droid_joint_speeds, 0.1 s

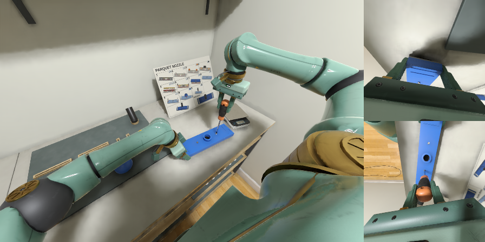R joints 97 89 -76 120 140 -125 153, 370 -429 212, -1 0 -100, 98 21 -1, 31. L joints 78 -16 -93 66 97 -70 1, 399 -241 27, -7 -43 -90, 99 -15 0, 79. Torso joints 282. Base. Head -37 44. Camera 154 -49 521, 57 -43 -70, -60 -80 0

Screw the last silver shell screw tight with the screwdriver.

[0.03, 0.03, 0.04, 0.00, 0.06, -0.03, -0.08, 0.80, 0.00, 0.00, 0.00, 0.00, 0.00, 0.00, 0.01, 0.37, 0.000, 0.000, 0.000, 0.00, 0.00, 0.00]
